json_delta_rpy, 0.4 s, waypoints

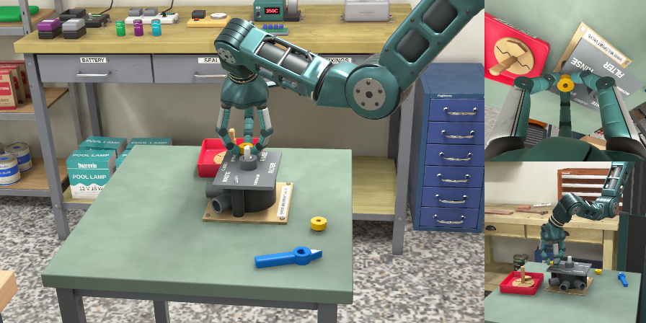R 561 -59 956, 0 0 -100, -38 92 0, 21, tips 0 -17 152, 16 9 152, -18 11 152. Base. Camera -54 964 1485, 47 -77 -43, -86 -50 -4

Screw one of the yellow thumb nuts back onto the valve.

{"arm": {"position": {"x": 0.2, "y": 1.1, "z": 1.4}, "rotation": {"roll": 0.1, "pitch": 0.0, "yaw": -20.3}, "grip": 0.04, "thumb": {"thumb_x": 0.0, "thumb_y": 24.0, "thumb_z": -14.0}, "index": {"index_x": -30.0, "index_y": -17.0, "index_z": -22.0}, "middle": {"middle_x": 32.0, "middle_y": -18.0, "middle_z": -22.0}}}
